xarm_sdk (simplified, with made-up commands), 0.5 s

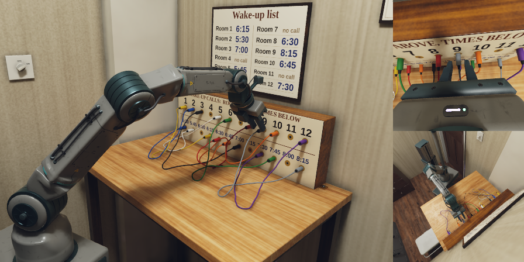R 653 -384 174, 60 -20 -77, -31 -95 0, 29. Camera -379 -719 497, 83 47 -31, 49 -87 2
arm.set_servo_cartesian([652.9, -384.2, 174.1, 179.7, -39.4, -17.9])
arm.set_gripper_position(222)

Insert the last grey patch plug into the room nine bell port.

arm.set_servo_cartesian([560.5, -337.4, 252.2, 180.0, -39.8, -18.4])
arm.set_gripper_position(461)
